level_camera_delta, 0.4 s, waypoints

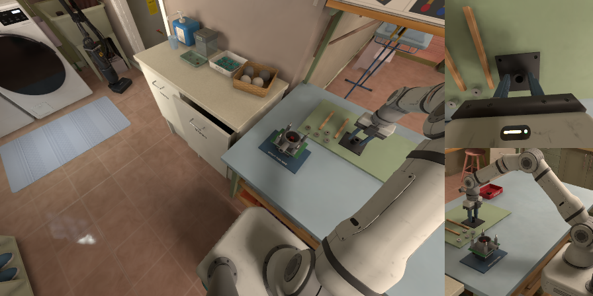R 599 585 409, 0 100 0, 72 0 -69, 38. Base. Camera 626, 0 85 53, 100 0 0

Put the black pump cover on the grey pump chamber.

R500509500500500500483 B500500500
